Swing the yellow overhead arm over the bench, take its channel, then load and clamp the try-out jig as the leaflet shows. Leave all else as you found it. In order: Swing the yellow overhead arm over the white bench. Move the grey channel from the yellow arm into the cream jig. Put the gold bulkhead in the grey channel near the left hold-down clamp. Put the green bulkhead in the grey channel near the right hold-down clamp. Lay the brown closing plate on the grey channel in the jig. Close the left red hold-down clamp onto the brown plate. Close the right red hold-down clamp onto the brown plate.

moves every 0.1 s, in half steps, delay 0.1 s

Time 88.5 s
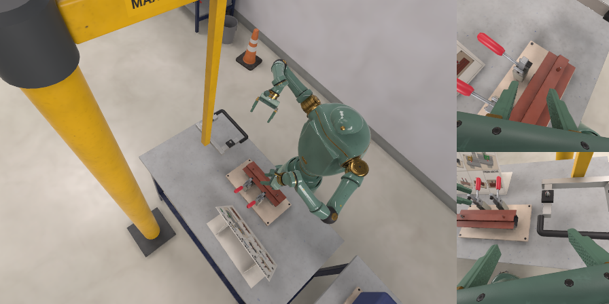C561 R581807475461574446419500558106e618797570 L589838391448581527543498590046e671826341

L487488468500464496500
L486490471500464496500
L486494471499464498500
L487498468499464498500
L489498467498462496500
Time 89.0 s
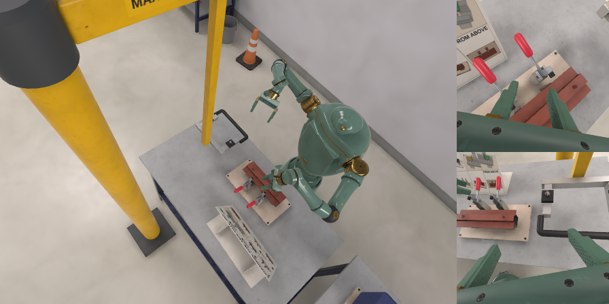C561 R581807475461574446419500558106e618797570 L585835382445583509511497599046e670820341

L490500469498462496500
L488502470498464496500
L488506470499464498500
L489508467499464498500
L490512469500464496500
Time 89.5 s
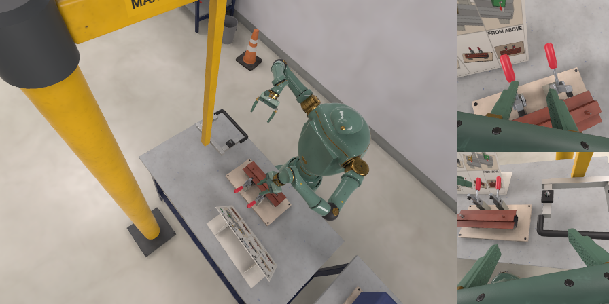C561 R581807475461574446419500558106e618797570 L582837374448585490477498597046e667816343

L491516471500464496500
L491520471498464496500
L490522469498464496500
L492522468499462498500
L494518476499468498500
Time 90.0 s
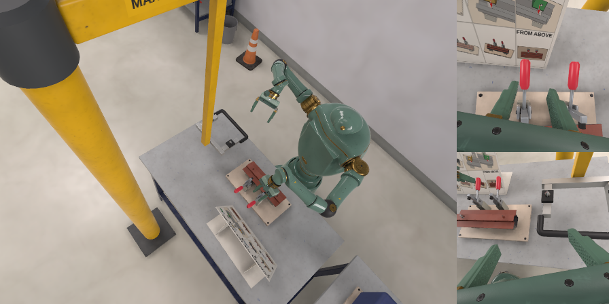C561 R581807475461574446419500558106e618797570 L579842365458587473446499584046e663814347

L498510488499484498500
hold
hold
hold
hold
hold
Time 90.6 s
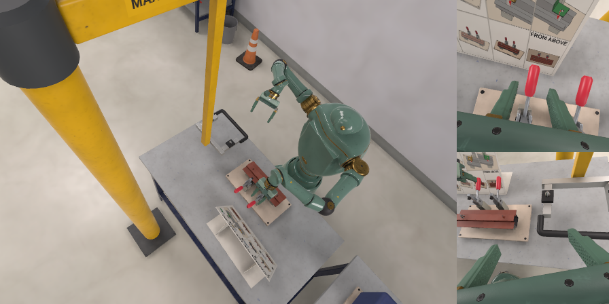C561 R581807475461574446419500558106e618797570 L578844363461587469437500578046e662814348

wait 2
L489526492500500500504
L477550483
L475554479
L481544481
L485536485
